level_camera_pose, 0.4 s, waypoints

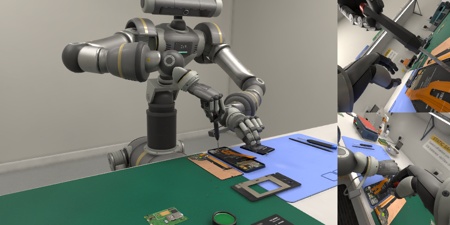R 131 188 729, 20 98 2, 85 -16 -50, 3, tips 14 31 104, 21 47 106, 5 46 105, -8 36 48, -18 34 44. L 226 242 657, 30 57 -76, 14 76 63, 19, tips 13 -24 104, 20 -55 105, 6 -55 105, -8 -34 56, -18 -32 50. Camera 298, 0 23 97, 100 0 0
R533547432520598502585484450003t500500500i500500500m500500500r500500500l500500500 L556561414530557424514576563019t500500500i500500500m500500500r500500500l500500500

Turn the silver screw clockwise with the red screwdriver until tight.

R533547433520598502585484450000t501507498i499495498m500497498r500499501l500500501 Lt500501500i501500500
